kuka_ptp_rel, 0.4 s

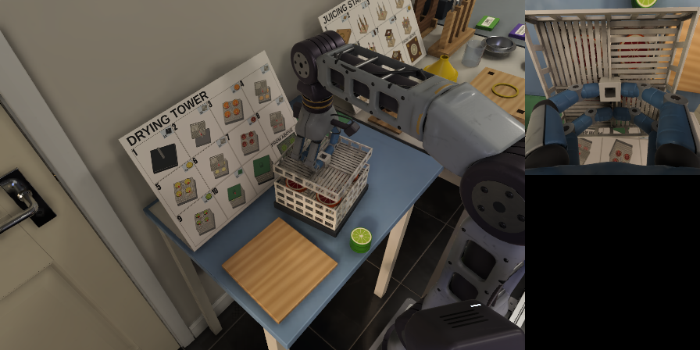R joints 13 -5 101 1 84 -112, 677 -80 934, 1 1 -100, -16 99 1, 21, tips 19 -21 131, 18 16 131, -18 8 128, -18 -8 128. Torso joints 79. Camera 301 393 1538, 52 -44 -73, -71 -70 -9

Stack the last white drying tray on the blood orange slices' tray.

PTP_REL {A1 -0.03, A2 0.19, A3 3.79, A4 0.01, A5 -3.99, A6 -0.03}
GRIP(5.8)
SET_thumb({thumb_x 0.3, thumb_y -0.8, thumb_z 1.0})
SET_middle({middle_x 0.0, middle_y 1.3, middle_z 0.0})
SET_ring({ring_x 0.0, ring_y -1.3, ring_z 0.0})
